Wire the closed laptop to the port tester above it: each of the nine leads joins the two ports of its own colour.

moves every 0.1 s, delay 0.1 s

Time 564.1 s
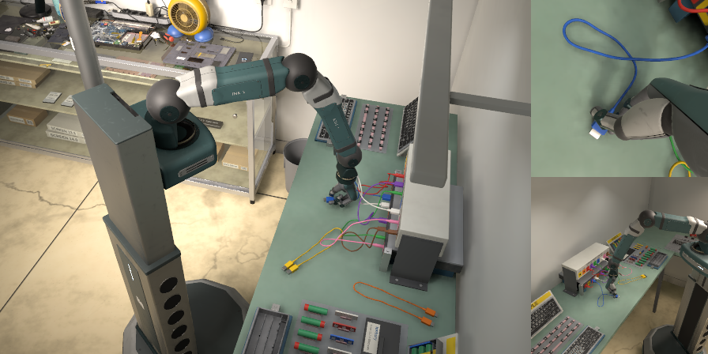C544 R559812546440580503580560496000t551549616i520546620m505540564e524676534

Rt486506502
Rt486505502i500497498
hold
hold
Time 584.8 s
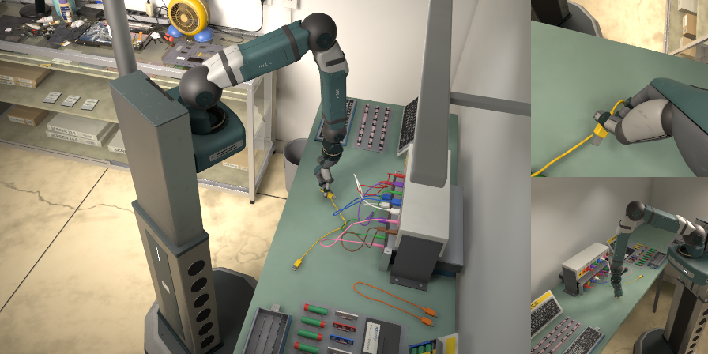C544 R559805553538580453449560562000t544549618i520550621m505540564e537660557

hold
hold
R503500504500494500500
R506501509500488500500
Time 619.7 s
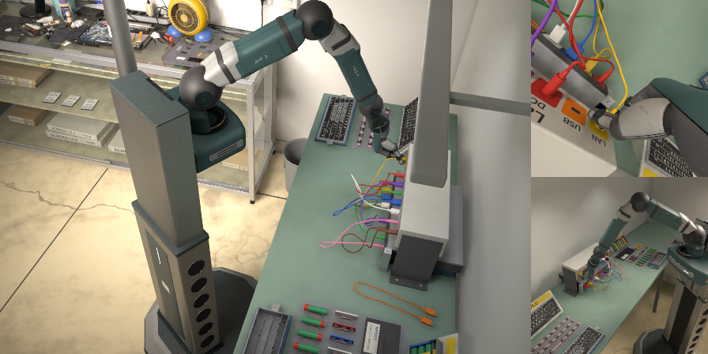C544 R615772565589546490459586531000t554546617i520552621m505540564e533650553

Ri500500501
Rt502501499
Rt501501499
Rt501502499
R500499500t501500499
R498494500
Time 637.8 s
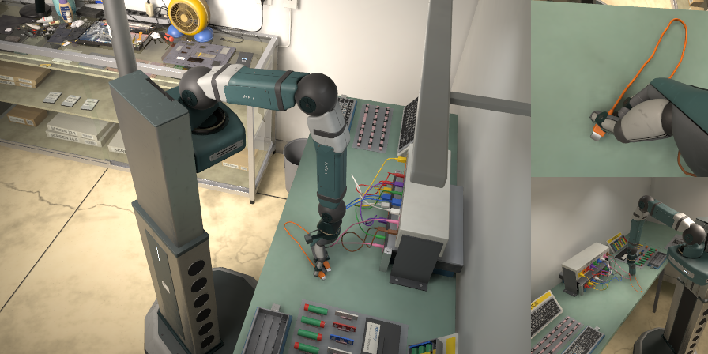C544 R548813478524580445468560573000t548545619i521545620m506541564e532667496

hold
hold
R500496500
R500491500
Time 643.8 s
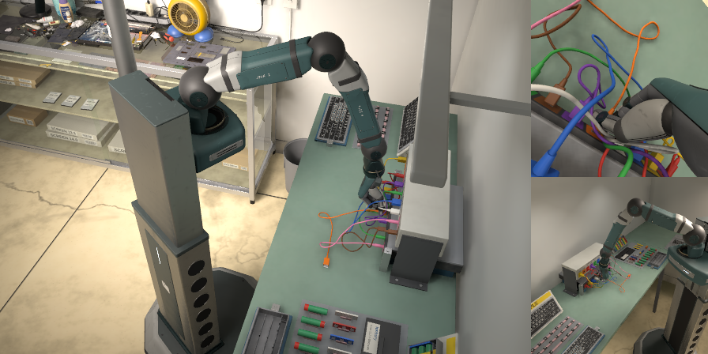C544 R598798529569570478436572529000t548547617i522548621m506541564e540662535

hold
R504499500500500499500
hold
hold
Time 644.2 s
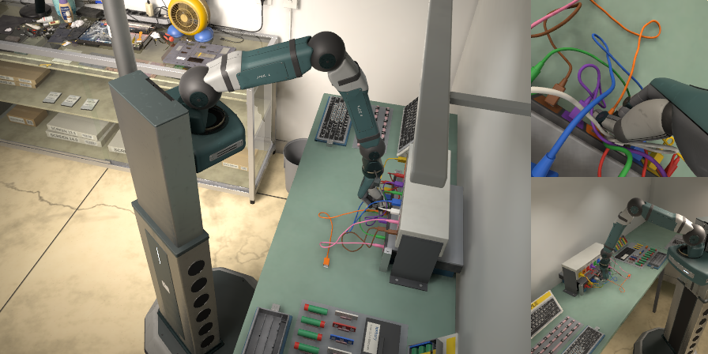C544 R598797529569569478437572529000t548547617i522548621m506541564e540662536

R504500499499498497500
R505500498499496494500
R506500498499495494500
R507499499499494496500
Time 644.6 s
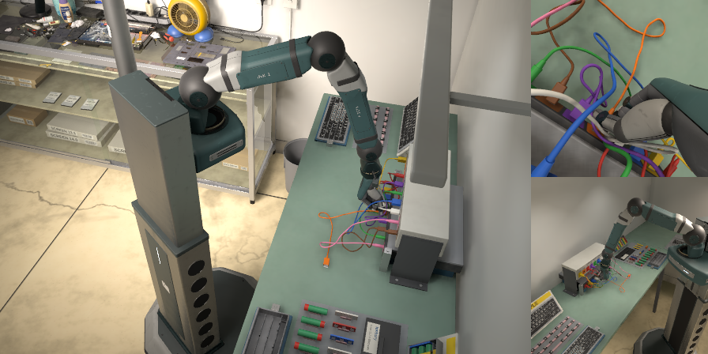C544 R598798529573565481440575526000t548548617i522548621m506541564e540662535

R508499499499494498500
R508499499499495498500
R509499499499496498500
R510499499499496499500
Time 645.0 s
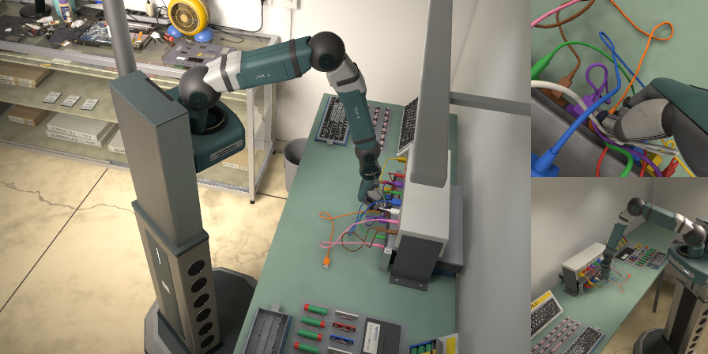C544 R599797529575564484439577521000t549549617i522548621m506541564e540662535

hold
hold
R507499499
R505500500t492501502
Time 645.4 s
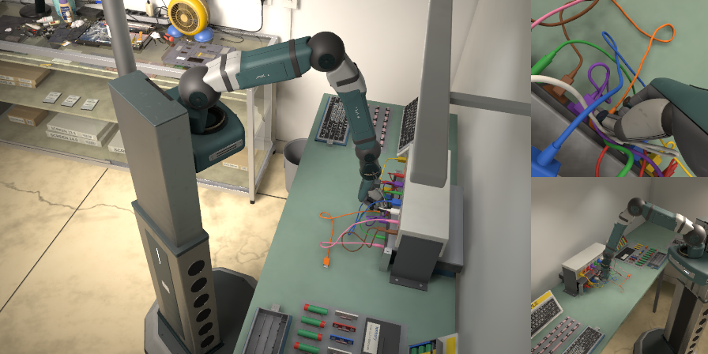C544 R599797529575564485439577520000t549549616i522548621m506541564e540662535

R503500500
R501500500
R501500500i500498499
Ri500499500
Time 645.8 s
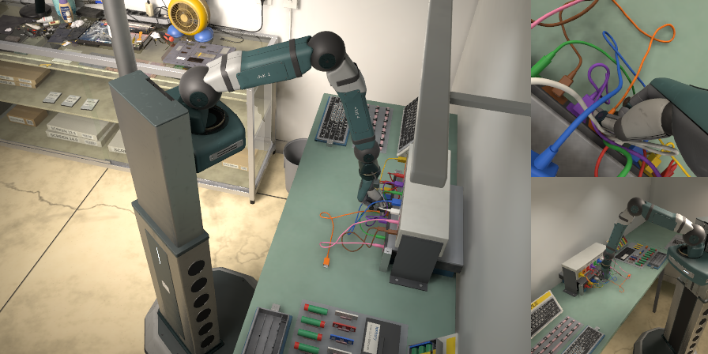C544 R598797529576564485439577519000t549548617i521547621m506541564e540662535

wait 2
Rt503494502i500500499
hold
Rt504494501
Rt505494500
Rt505494500i500500501
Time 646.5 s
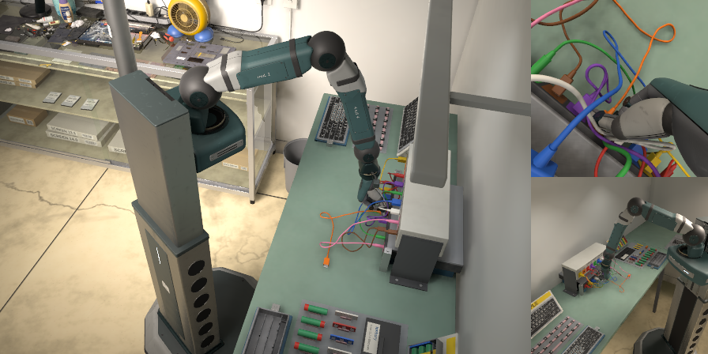C544 R599797529576563485439577519000t553543618i521547620m506541564e540662535

Rt505497500
Rt505499499
hold
hold
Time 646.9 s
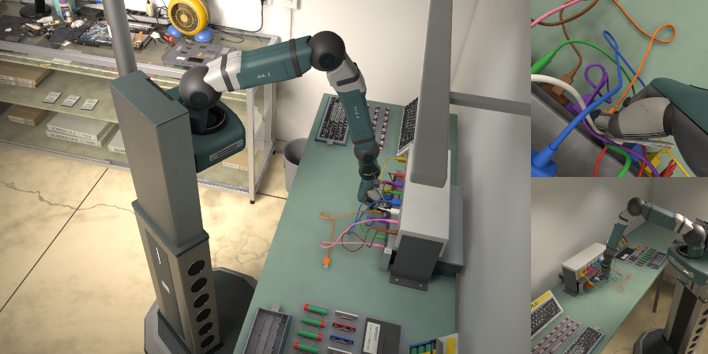C544 R599797529576563485439577519000t559539618i521548621m506541564e540661535

Rt501500499
R500498500t509501494
R498495500t508501494
R495491501i500499499
R490488503t500499500
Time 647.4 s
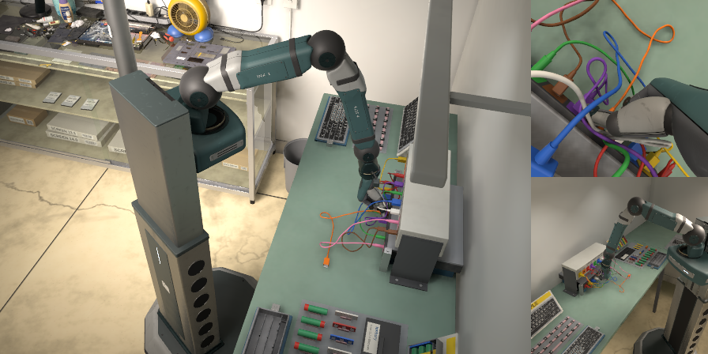C544 R598796529576563485439577519000t566541612i521548621m506541564e539659535

R485487505500499500500t495500503
R481488507t490503505
R478490507500500501500t489505504
R485495505t491505502
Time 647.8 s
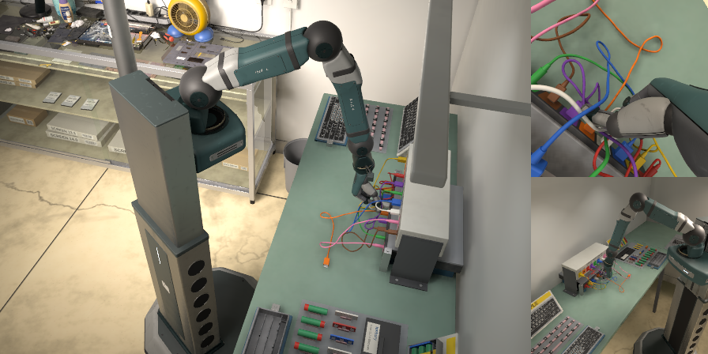C544 R591791531576563486439577519000t559542616i521547620m506541564e536652536

R494499502500500501500t494504500
hold
hold
Rt499501500
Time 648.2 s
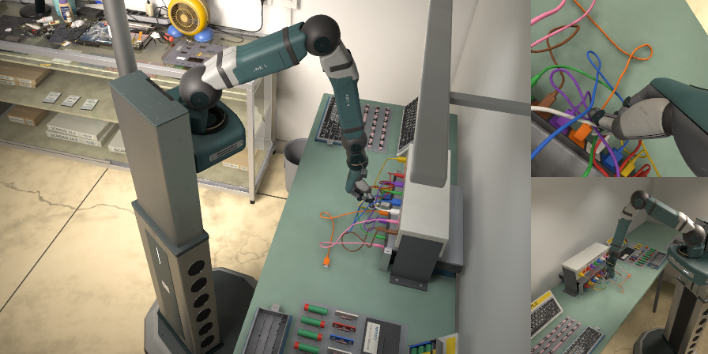C544 R589790532575564486438576519000t552547617i521547620m506541564e536652537

R497500501
R490499502500501501500
R482498504501502502500
R475497506501502503500
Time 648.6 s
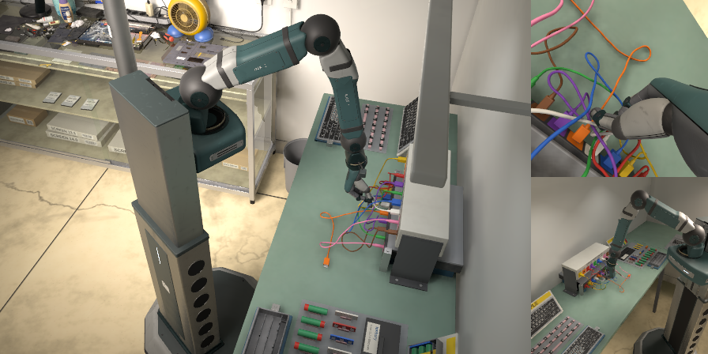C544 R586790533575565486438576520000t551547617i521547620m506541564e535650537

R470496507501502503500
R468496507501502504500
R467497505501504504500
R468497503501506504500
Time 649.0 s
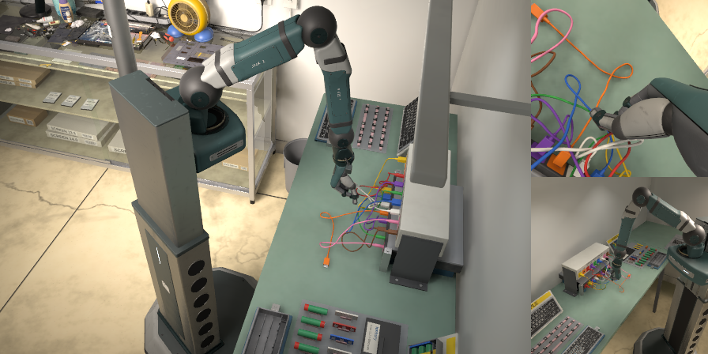C544 R573789535571569484435572523000t551547617i521547620m506541564e533645539

R466497497501510504500
R463496488502519505500
R461496479502527506500
R464496473502531506500
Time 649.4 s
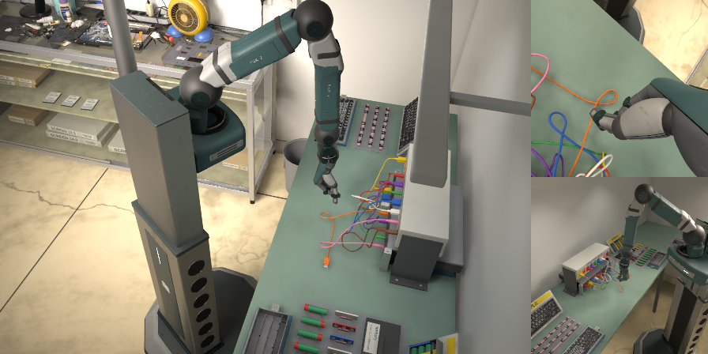C544 R555787530559574468439567542000t551547617i521547620m506541564e530641537

R468497470502533505500
R474498467502533504500
R479500463501533504500
R486502459501533503500
